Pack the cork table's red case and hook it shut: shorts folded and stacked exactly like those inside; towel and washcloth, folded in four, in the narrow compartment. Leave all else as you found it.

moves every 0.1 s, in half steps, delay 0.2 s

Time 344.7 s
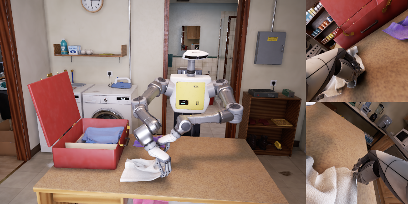C516 R515673524500600500592500461000t519551631i528563636m506560635r489556631e481610617 L517672572495600500600505508000t519448631i526440635m505442634r488446629e628615601

R504470507500496500500t504532480m499487494 L508472523t504468480
R504468507t504532480 L510470524t504468480
R504468507500498500500t504532480m500487494 L510470525t504468480
R504468507500498500500t504532480 L510470525t504468480r500501500
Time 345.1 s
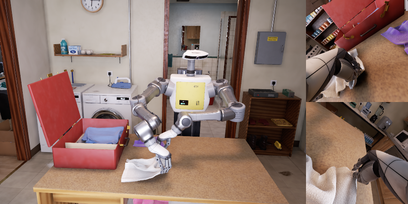C516 R516668525500600500593500463000t519551631i528563636m505560635r489555631e479608618 L518667576495600499600505508000t519448631i525440635m505442634r488446629e631613600

R506468508500496500500t504532480 L508472525t504468480
R504468507t504532480 L508472523t504468480
R502470507500498500500t504532480 L508470523t504468480r500501500
R502470507500498500500t504532480e507480496 L510470524t504468480
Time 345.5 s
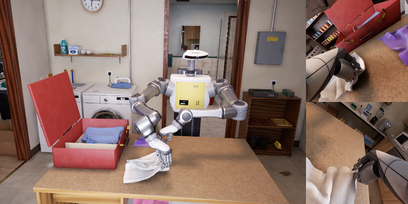C516 R516662526500600500593500464000t519551631i528563636m506560635r489555631e478605618 L520661580495600499600505508000t519448631i525440635m505442634r488447629e634610600

R504468507500496500500t504532480 L510470524t504468480e505482497
R504468507t504532480 L510470524t504468480r500501500e505480497
R506470508t504532480 L508470525t504468480e507480498
R504476507500498500500t504532480 L507478521t504468480
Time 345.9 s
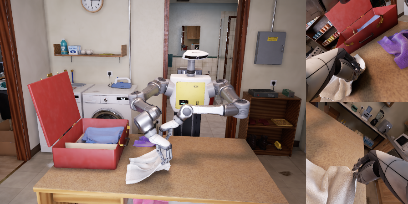C516 R516656526500600500594500466000t519551631i528563636m506560635r489555631e477601618 L521655585495600499600505508000t519448631i525440635m505442634r488448629e636606600

R503484505t504532480 Lt504468480r501501500
Rt504532480 Lt504468480
Rt504532480 Lt504468480r500501500
Rt504532480 L501498502t504468480
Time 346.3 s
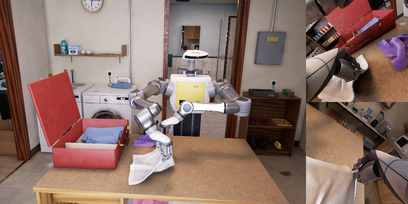C516 R517653527500600500594500467000t519551631i528563636m506560635r489555631e476599618 L522653587495600499600505508000t519448631i525440635m505442634r489449629e637605599

Rt504532480 Lt504468480r500501500
R501498504t504532480 Lt504468480
R499498504t504532480 L501496504t504468480
Rt504532480 Lt504468480r500499500
Rt504532480 Lt504468480
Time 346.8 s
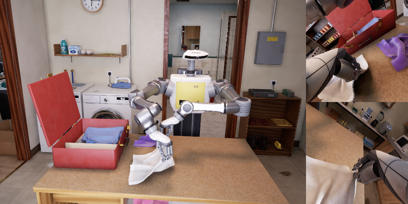C516 R516653527500600500594500467000t519551631i528563636m506560635r489555631e476599618 L522653587495600500600505508000t519448631i525440635m505442634r489450629e637605599

Rt504532480 L501498502t504468480
Rt504532480 Lt504468480r500501500
Rt504532480 Lt504468480
Rt504532480 L503498505t504468480
R505494505500498500500t504532480 L506496514501500498500t504468480r500499500
R509492507t504532480 L510494525501502498500t504468480
